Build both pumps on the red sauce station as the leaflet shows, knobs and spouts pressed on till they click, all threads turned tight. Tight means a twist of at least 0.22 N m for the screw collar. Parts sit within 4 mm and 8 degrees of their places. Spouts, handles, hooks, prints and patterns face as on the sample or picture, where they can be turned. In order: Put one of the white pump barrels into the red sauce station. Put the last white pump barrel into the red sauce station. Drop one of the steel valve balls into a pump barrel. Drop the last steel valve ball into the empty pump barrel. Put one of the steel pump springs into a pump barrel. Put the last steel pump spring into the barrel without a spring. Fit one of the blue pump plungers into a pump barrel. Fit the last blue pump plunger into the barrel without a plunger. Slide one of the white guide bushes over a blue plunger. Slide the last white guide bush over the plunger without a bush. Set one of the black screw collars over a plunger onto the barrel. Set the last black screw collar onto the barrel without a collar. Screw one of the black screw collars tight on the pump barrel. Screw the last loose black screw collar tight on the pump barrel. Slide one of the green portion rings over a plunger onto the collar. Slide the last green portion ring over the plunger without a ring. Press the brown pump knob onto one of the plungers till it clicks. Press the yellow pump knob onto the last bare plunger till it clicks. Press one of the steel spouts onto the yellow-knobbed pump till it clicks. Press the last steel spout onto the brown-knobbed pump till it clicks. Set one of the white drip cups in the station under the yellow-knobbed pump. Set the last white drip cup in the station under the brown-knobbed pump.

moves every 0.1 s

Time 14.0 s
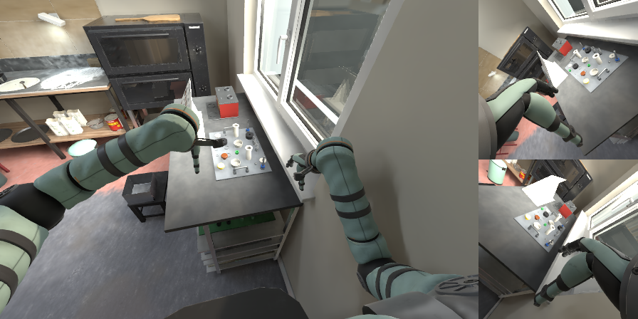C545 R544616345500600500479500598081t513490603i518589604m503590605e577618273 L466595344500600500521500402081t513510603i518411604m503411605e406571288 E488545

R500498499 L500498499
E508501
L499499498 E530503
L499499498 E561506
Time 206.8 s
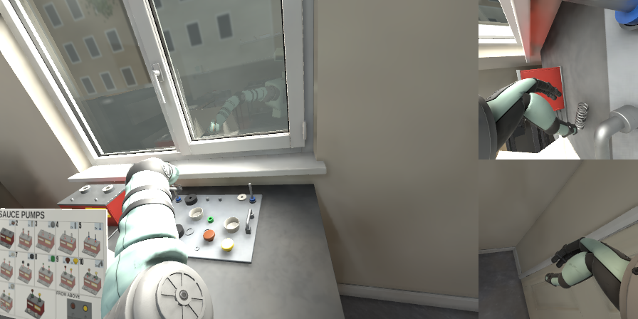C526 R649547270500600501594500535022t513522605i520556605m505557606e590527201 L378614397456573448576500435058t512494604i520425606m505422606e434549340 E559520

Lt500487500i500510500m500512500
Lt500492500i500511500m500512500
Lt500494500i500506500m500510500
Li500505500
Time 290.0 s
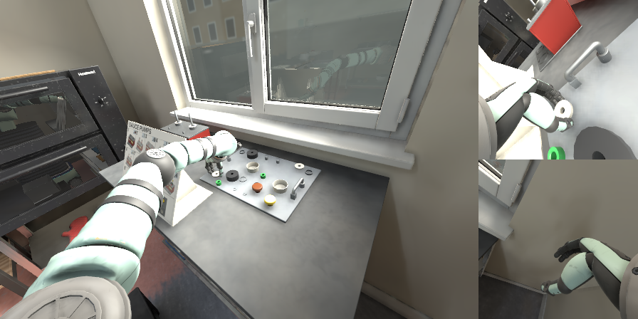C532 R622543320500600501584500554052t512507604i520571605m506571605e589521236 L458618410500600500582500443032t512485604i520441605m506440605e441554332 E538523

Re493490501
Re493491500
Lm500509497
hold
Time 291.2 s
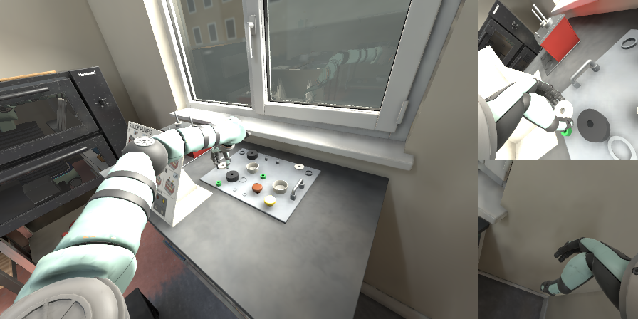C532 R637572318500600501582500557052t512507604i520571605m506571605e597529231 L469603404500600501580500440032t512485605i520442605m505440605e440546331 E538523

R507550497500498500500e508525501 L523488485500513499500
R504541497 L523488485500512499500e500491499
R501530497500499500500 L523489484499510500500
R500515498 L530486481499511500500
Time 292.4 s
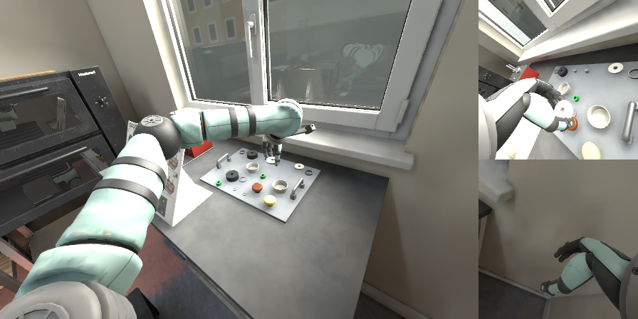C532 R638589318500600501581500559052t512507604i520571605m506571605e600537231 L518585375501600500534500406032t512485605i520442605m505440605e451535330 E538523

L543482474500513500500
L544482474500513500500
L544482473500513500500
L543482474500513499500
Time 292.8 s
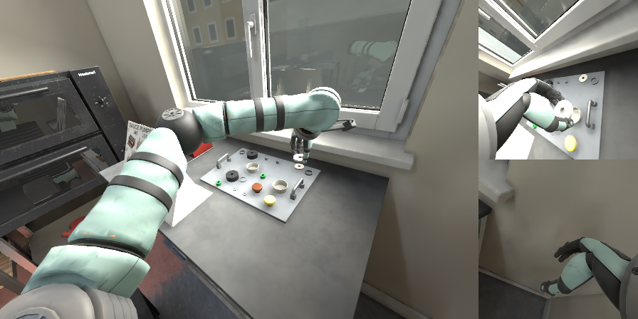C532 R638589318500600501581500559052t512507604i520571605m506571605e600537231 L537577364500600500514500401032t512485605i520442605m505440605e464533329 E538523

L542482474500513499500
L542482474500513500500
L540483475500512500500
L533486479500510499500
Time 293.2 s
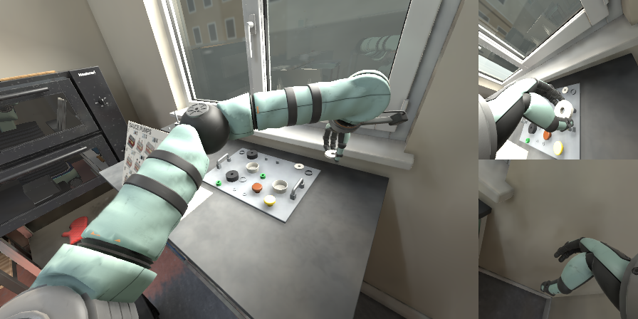C532 R638589318500600501581500559052t512507604i520571605m506571605e600537231 L556570353500600500496500400032t512485605i520442605m505440605e477531324 E538523

L524489485500507499500
L512494492500504499500
L502497497
hold
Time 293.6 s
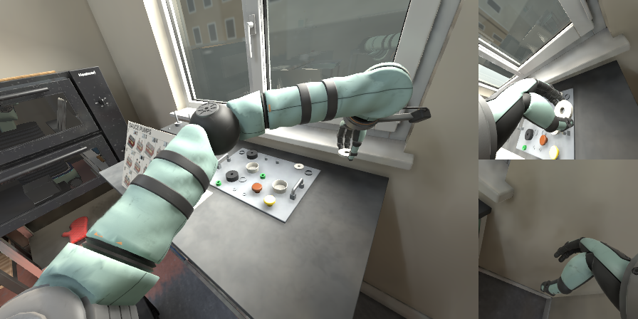C532 R638589318500600501581500559052t512507604i520571605m506571605e600537231 L561569350501600500490500400032t512485605i520442605m505440605e482531322 E538523

hold
hold
hold
L498499499
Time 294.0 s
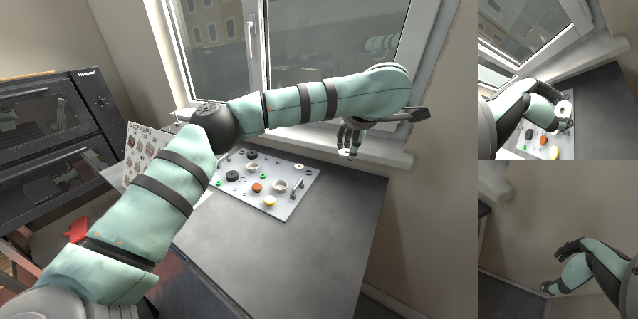C532 R638589318500600501581500559052t512507604i520571605m506571605e600537231 L561569350501600500490500400032t512485605i520442605m505440605e482531322 E538523

L497499500
hold
hold
L499499499
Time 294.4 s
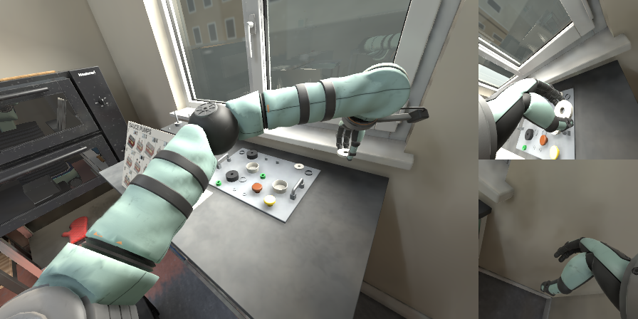C532 R638589318500600501581500559052t512507604i520571605m506571605e600537231 L560569350501600500490500400032t512485605i520442605m505440605e482531322 E538523

hold
B501503502
B503511508
B506523516
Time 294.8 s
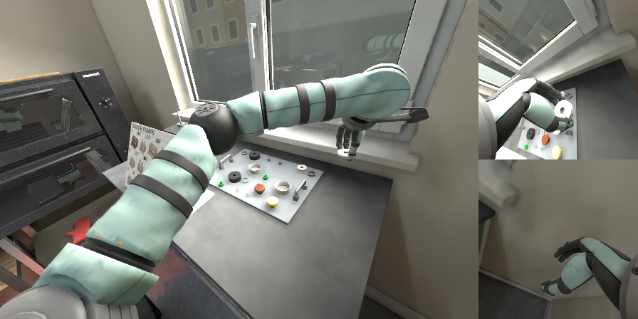C532 R638589318499600501581500559052t512507604i520571605m506571605e600538231 L560569351500600500490500400032t512485605i520442605m505440605e482531323 E538523

B510535524
B512544531
B513552536
B515558540
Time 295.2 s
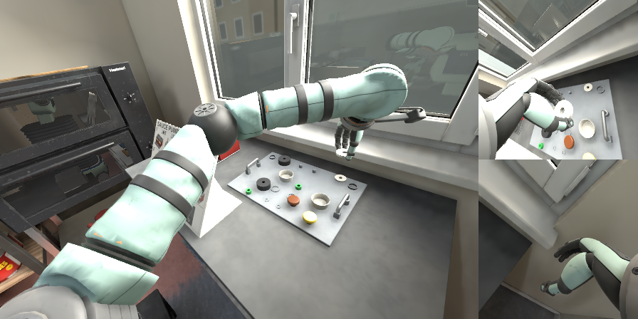C532 R638589318500600500581500559052t512507604i520571605m506571605e602537227 L560569351501600499491499400032t512485605i520442605m505440605e485531320 E538523

B516561542
B515560543
B514557541
B513552537
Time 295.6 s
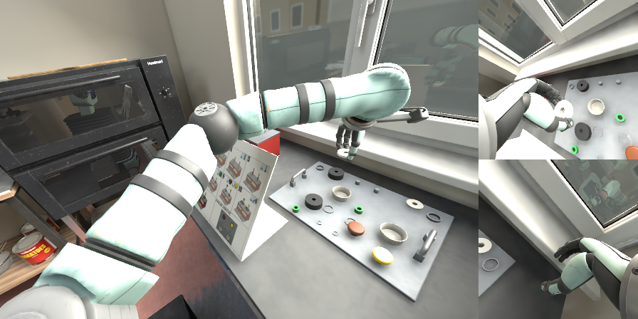C532 R638589318500600500581500559052t512507604i520571605m506571605e603537226 L560569350501600499491499400032t512485605i520442605m505440605e485530319 E538523

B512545532
B510536525
B507525517
B503512509
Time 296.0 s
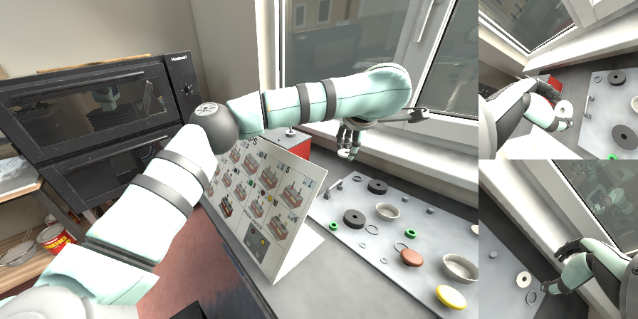C533 R639589317500600500581500559052t512507604i520571605m506571605e602537228 L561569350501600499491499400032t512485605i520442605m505440605e484530320 E538523

hold
hold
hold
L497500502500500500500
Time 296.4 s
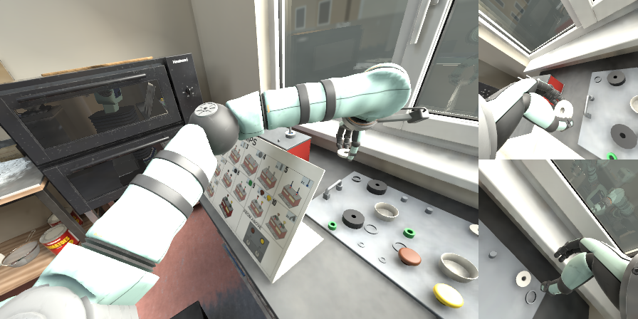C532 R638589318500600501581500559052t512507604i520571605m506571605e600537232 L560569351501600500490500400032t512485605i520442605m505440605e481531323 E538523

L496500503
hold
hold
hold
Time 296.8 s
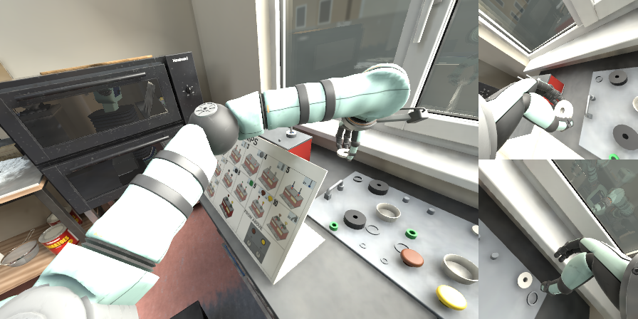C532 R638589318500600501581500559052t512507604i520571605m506571605e600537231 L560569351501600500490500400032t512485605i520442605m505440605e482531322 E538523

hold
R498500499
R496510500
R495522501
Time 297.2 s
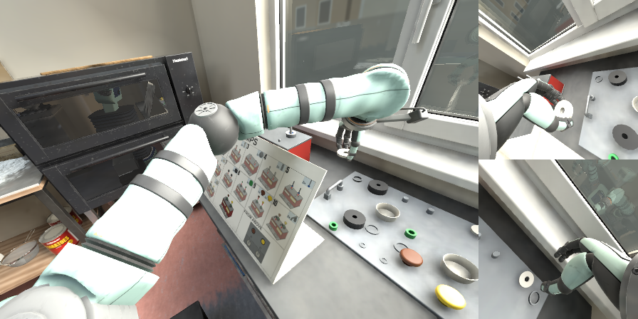C532 R638593318500600501581500559052t512507604i520571605m506571605e600538231 L560569351501600500490500400032t512485605i520442605m505440605e482531322 E538523

R496535501
R497542501
R498537499
R498526498
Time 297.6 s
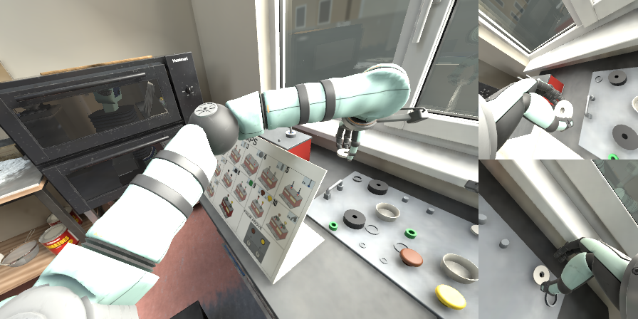C532 R637609319500600500581500559052t512507604i520571605m506571605e600547233 L560569351501600500490500400032t512485605i520442605m505440605e482531322 E538523

R498513498
hold
hold
hold
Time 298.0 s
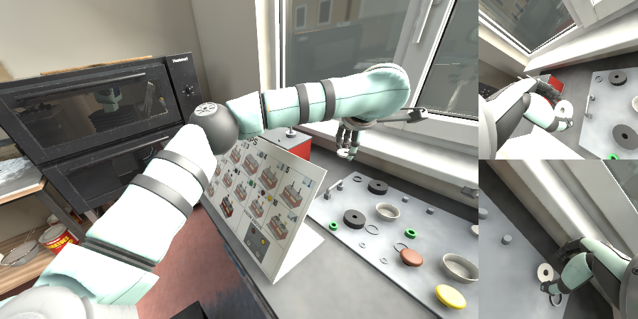C532 R637612319500600501581500559052t512507604i520571605m506571605e600549234 L560569351501600500490500400032t512485605i520442605m505440605e482531322 E538523

R499507499
R499515498
R499514498
R499510498t500504500i500497500m500497500
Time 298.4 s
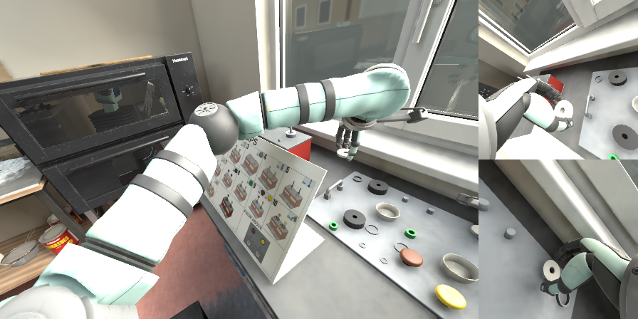C532 R637618319500600500581500559052t512507604i520571605m506571605e599553234 L560569351501600500490500400032t512485605i520442605m505440605e482531322 E538523

R498505498t500506500i500495500m500495500
R498500499500499500500t500506500i500495500
R499498499500500500500t500505500i500495500m500495500
R499498498t500504500i500495500m500495500
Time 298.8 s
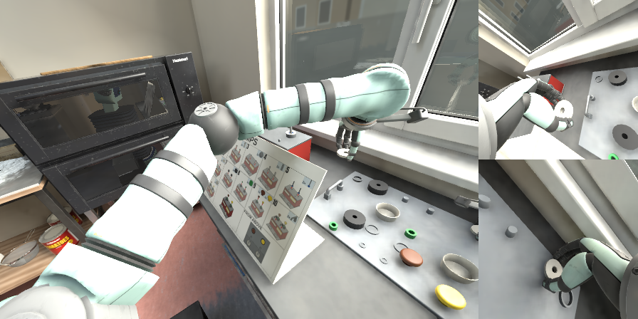C532 R637619319500600500581500559040t512513604i520565605m506565605e599554235 L560569351501600500490500400032t512485605i520442605m505440605e482531322 E538523

Rt500504500i500495500m500495500
Rt500504500i500495500m500495500
Rt500499500i500495500m500497500
Rt500503500i500499500
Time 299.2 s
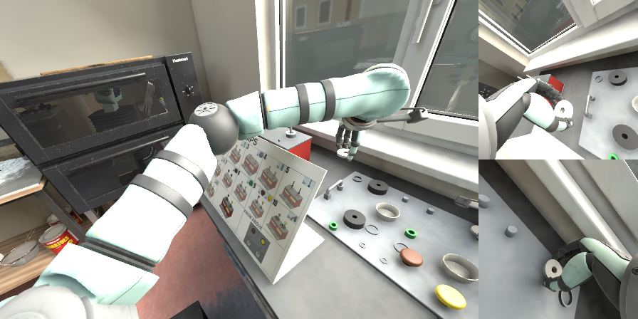C532 R637619319500600500581500559036t512514605i520560605m506562606e599554235 L560569351501600500490500400032t512485605i520442605m505440605e482531322 E538523

Rt501510498i499497499m500496498
Rt502518497i499495499m499494498
R498496498i499493499m499493498
R498487498t501517497i499492499m500492498e498493502
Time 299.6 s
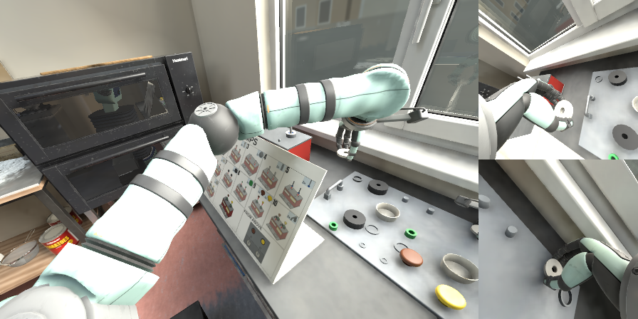C532 R637618319500600500581500559033t513517604i520561606m505562605e599554235 L560569351501600500490500400032t512485605i520442605m505440605e482531322 E538523

R499475498i499491498m500491498
R499462498
R499453498
R498450497
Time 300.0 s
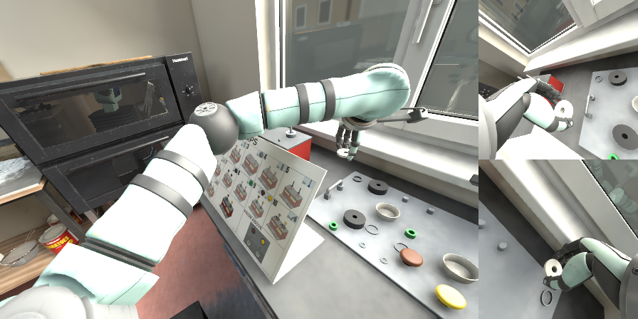C532 R637601319500600501581500559032t513517605i520560605m505561605e600545233 L560569351501600500490500400032t512485605i520442605m505440605e482531322 E538523

R499449496
R500449495
R500449495e495480499
R500449493e494478501
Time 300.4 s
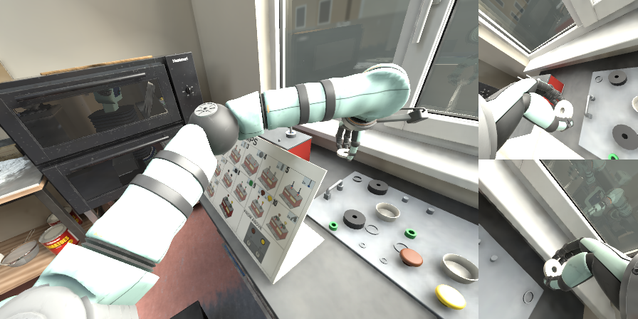C532 R637579317500600501581500559032t513516605i520560605m505561605e600534230 L560569351501600500490500400032t512485605i520442605m505440605e482531322 E538523

R500450492500501500500
R501450490500502500500
R502450488500502500500
R503452486500502500500
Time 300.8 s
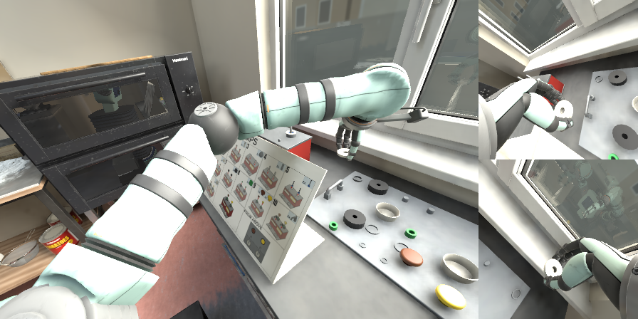C532 R639558313499600501582500557032t513516605i520560605m505561605e598525228 L560569351501600500490500400032t512485605i520442605m505440605e482531322 E538523

R503455485500502500500
R502464487500502499500
R501474490500502499500
R500486494
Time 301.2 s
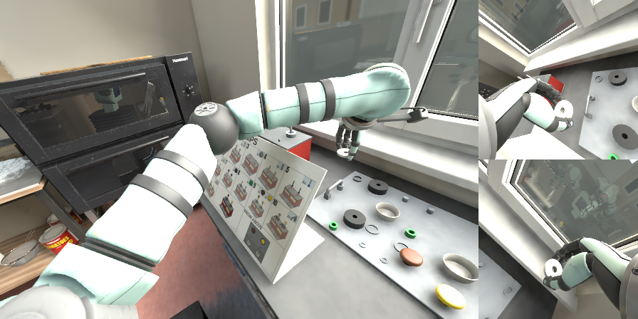C532 R640544309500600501584499555032t513516605i520560605m505561605e596519226 L560569351501600500490500400032t512485605i520442605m505440605e482531322 E538523

R499495497
hold
Rt500517496
hold
hold
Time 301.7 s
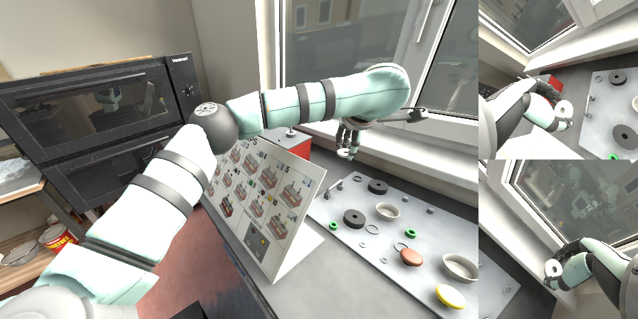C532 R640543308500600501584499555032t512517605i520560605m505561605e596518226 L560569351501600500490500400032t512485605i520442605m505440605e482531322 E538523

R498499498
hold
hold
hold
B496501497
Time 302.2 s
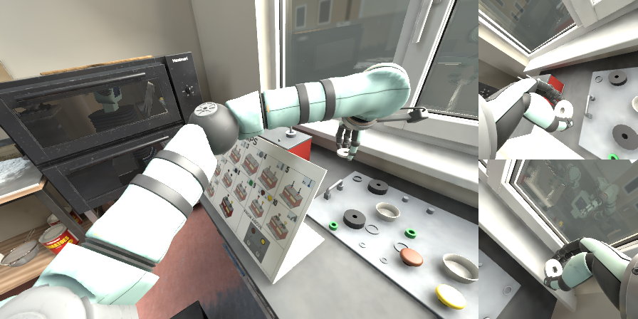C532 R640544308500600501584499555032t512517605i520560605m505562605e596518226 L560569351501600500490500400032t512485605i520442605m505440605e482531322 E538523

B490503492
R497497496500500500500 B482505487
R495496495 B475507482
B468509477
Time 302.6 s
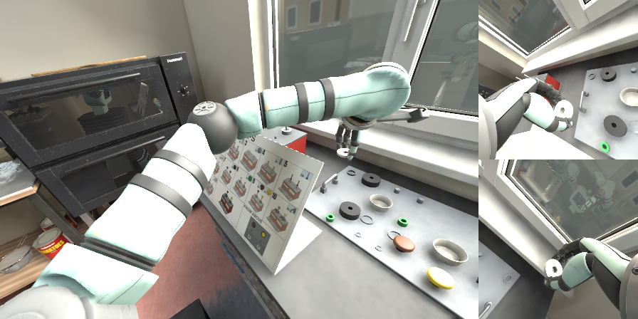C532 R640544308500600501584500555032t512517605i520560605m505562605e597518227 L559569350501600500490500400032t512485605i520442605m505440605e481530323 E538523

B461511472
B455512467
B451514463
B446516460
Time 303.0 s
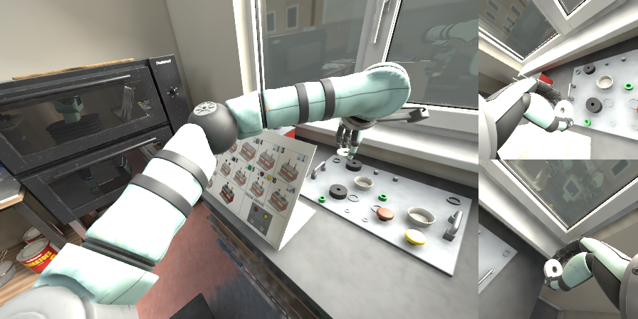C532 R640544308500600501584500555032t512517605i520560605m505562605e596518226 L560569350501600500490500400032t512485605i520442605m505440605e481530322 E538523

B442517457
B439518455
B436519453
B433520451
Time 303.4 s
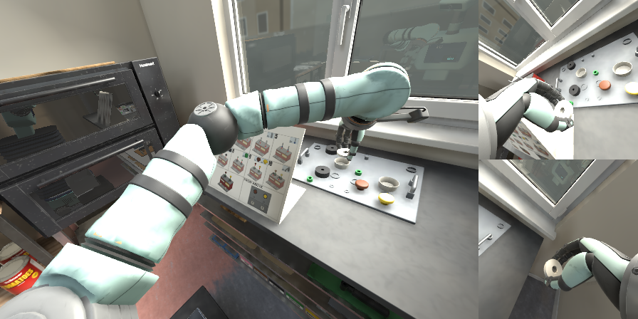C532 R640544308500600501584500555032t512517605i520560605m505562605e596518226 L560569350501600500490500400032t512485605i520442605m505440605e481530322 E538523

B432521450
Lt500483496i500508498 B433521450
B433520450
B434519451
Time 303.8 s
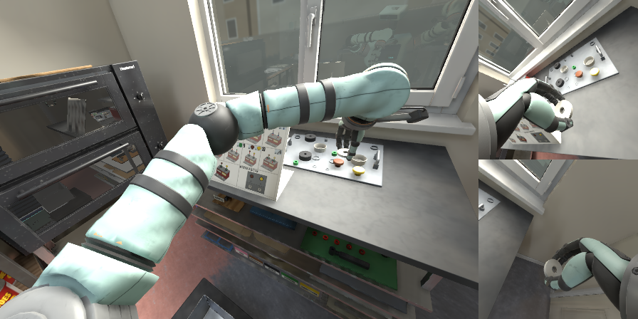C532 R640544308500600501584500555032t512517605i520560605m505562605e599519231 L560569351501600500490500400031t511485604i521442605m505440605e483531325 E538523

B437519454
B440518456
B444517458
Lt503483497 B448515461
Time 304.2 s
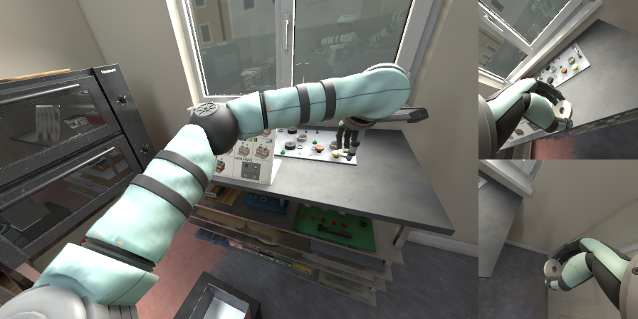C532 R640544308500600501584500555032t512517605i520560605m505562605e598519231 L560569351501600500490500400031t511485604i521442605m505440605e483531325 E538523

B453514465
B459512470
B465510474
Rt502516496i498492498 B471508479
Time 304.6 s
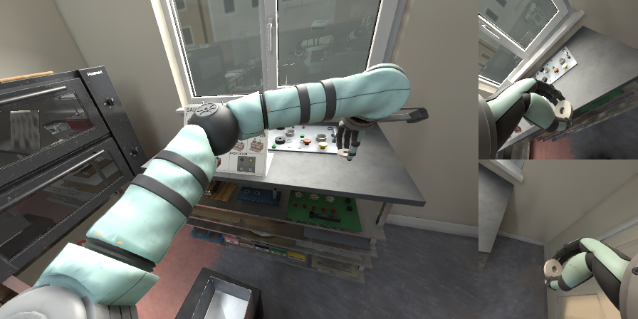C532 R640544309500600501584500555032t512517605i520560605m505562605e598519229 L560569351501600500490500400031t512485604i521442605m505441605e483531324 E538523

B478506484
B485504489
B492502494
B497502498
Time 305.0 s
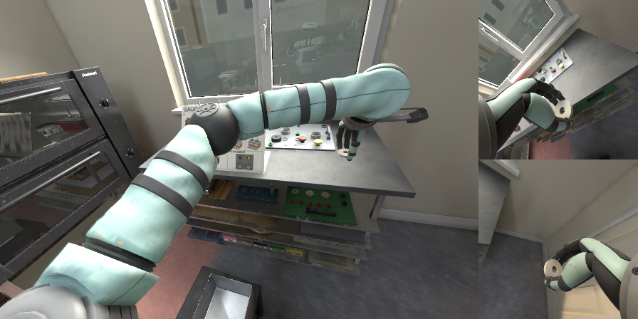C532 R640544309500600501584500555032t512516604i520560605m505561605e597519228 L561569351501600500490500400031t512485604i521442605m505441605e483531323 E538523

B497506497
B493513494
B489521491
B485527488
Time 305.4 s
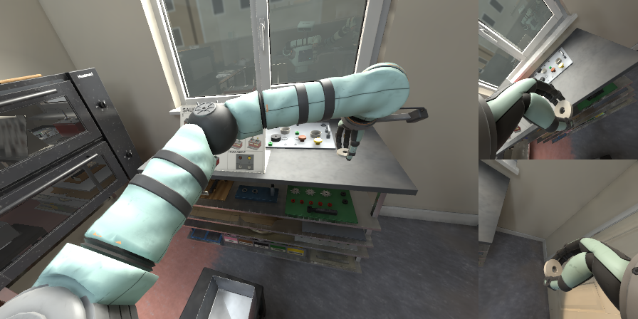C532 R639544308499600501584500555032t512516604i520560605m505561605e596518226 L559569350500600500490500400031t512485604i521442605m505441605e481530322 E538523

B482533485
B479539483
R499500500 B476544480
B474548478
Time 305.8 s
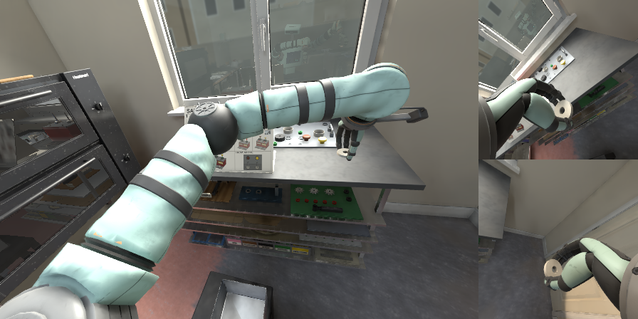C532 R640544308500600501584500555032t512516604i520560605m505561605e595518226 L560569351501600500490500400031t512485604i521442605m505441605e481531322 E538523

B472552476
B470556475
B469559473
B468560472
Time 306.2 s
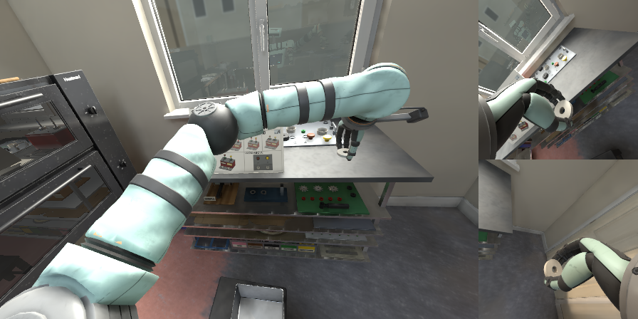C532 R640543308500600501584500555032t512516604i520560605m505561605e599519227 L560569351501600500490500400031t512485604i521442605m505441605e484531322 E538523

B467562472
B467562472
Lt503483497i498508498 B467561472
B467561473
